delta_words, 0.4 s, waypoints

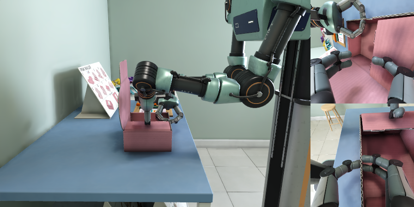R 56 317 915, -1 64 -77, -100 -1 0, 0, tips 0 -9 128, 12 6 129, -12 6 130. L -27 250 857, 1 68 73, 0 73 -68, 42, tips 0 29 129, 12 -30 130, -12 -30 131. Base. Camera 373, 0 24 97, 100 0 0

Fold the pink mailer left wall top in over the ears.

R right 2 down 8 away 1 tipright 1 open 1t500517488i500486492m500485491 L left 1 up 41 near 73 tipnear 4 open 2t500501500i500500500m500500500 B500500500
